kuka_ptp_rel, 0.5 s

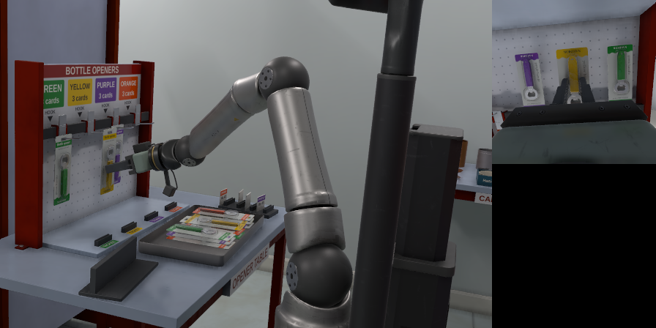R joints 50 27 17 103 109 33 46, 653 -302 949, 95 1 -32, -1 100 0, 22. Torso joints 340. Base. Camera -153 1003 1279, 32 -93 -19, -94 -34 7

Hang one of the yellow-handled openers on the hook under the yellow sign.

PTP_REL {A1 -2.03, A2 3.09, A3 0.25, A4 -4.18, A5 0.06, A6 -2.19, A7 0.40}
GRIP(0.3)
